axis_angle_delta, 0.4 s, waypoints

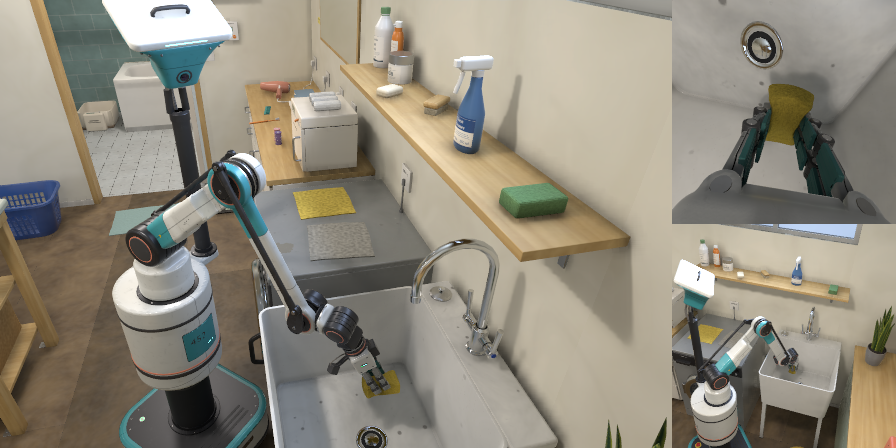R 706 130 719, 31 29 -91, -70 72 -1, 40. Camera 1068 -672 1786, -45 72 -53, 85 53 0

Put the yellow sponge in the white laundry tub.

position: -0.1 0.0 -4.8; rotation: 0.13 0.05 0.99 0.6; gripper: 3.7
